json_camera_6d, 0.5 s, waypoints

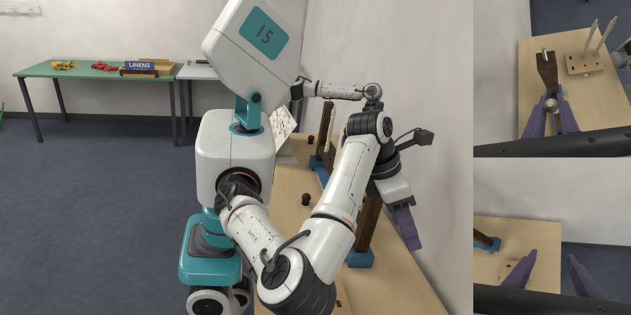R 354 154 646, 47 79 39, -9 48 -87, 65. L 494 19 1133, -3 100 -1, -100 -3 0, 22. Base. Camera 958, 3 -87 -49
{"right": {"position": [0.354, 0.154, 0.646], "rotation": [0.876, -0.377, -0.300, -0.090, 0.484, -0.871], "gripper": 0.065}, "left": {"position": [0.494, 0.019, 1.133], "rotation": [0.001, -0.012, -1.000, -1.000, -0.026, 0.000], "gripper": 0.022}, "base": [0.000, 0.000, 0.000]}

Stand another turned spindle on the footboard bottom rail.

{"right": {"position": [0.354, 0.154, 0.646], "rotation": [0.876, -0.377, -0.300, -0.090, 0.484, -0.871], "gripper": 0.065}, "left": {"position": [0.493, 0.030, 1.139], "rotation": [0.001, -0.012, -1.000, -1.000, -0.027, -0.001], "gripper": 0.001}, "base": [0.000, 0.000, 0.000]}
